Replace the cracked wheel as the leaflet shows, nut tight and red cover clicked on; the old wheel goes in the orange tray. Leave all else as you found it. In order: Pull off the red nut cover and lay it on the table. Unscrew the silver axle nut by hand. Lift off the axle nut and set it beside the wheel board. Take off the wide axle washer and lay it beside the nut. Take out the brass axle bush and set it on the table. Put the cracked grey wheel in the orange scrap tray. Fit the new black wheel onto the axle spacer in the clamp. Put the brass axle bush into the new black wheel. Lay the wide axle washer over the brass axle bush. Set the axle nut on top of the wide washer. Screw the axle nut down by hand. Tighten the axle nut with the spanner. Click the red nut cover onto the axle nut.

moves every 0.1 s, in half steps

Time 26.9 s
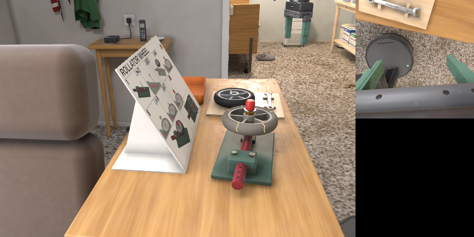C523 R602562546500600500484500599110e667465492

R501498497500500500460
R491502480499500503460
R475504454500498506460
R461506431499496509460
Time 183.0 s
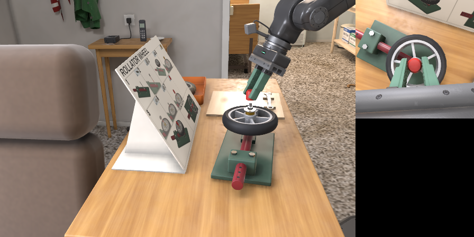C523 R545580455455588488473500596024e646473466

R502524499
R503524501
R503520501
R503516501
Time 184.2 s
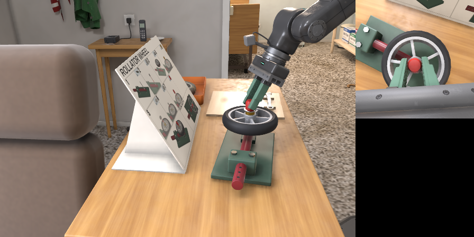C523 R545587455455588488473500596024e642475465

hold
hold
R502490499500500500526
hold
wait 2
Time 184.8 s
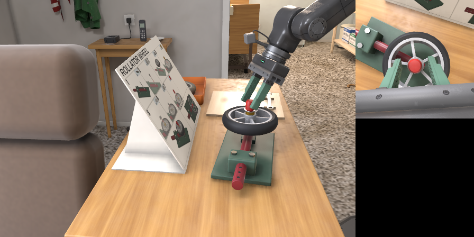C523 R545585455455588488473500596050e643474465

R503502501
hold
R503484501
R503458501
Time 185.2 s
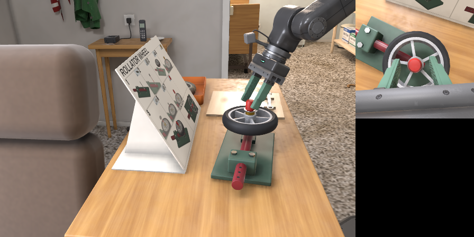C523 R545585455455589488473500596050e643474465

R507434502
R514422504
R523416505
R530416507
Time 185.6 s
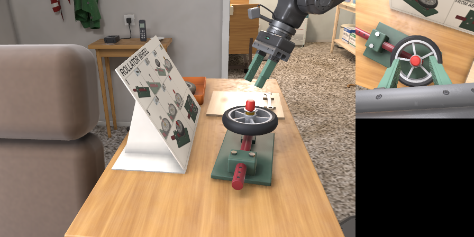C523 R548568455455588488473500596050e654469468

R530424507
R525440507
R518460505
hold
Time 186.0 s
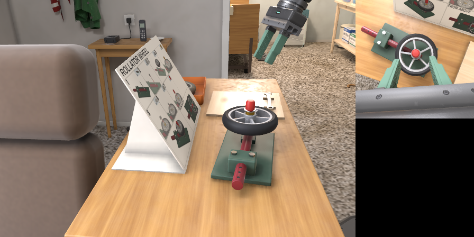C523 R553555457455588488473500596050e664466471

R503496501
hold
hold
hold
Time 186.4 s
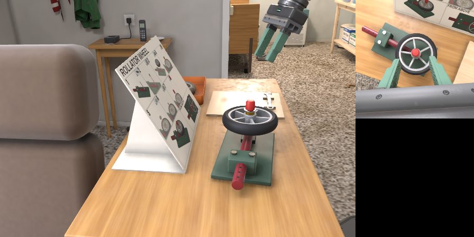C523 R553555457455589488473500596050e664465471

hold
hold
hold
hold
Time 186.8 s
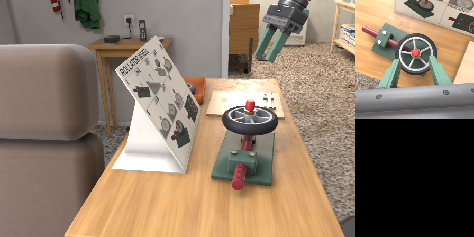C523 R553555457455589488473500596050e664465471

done
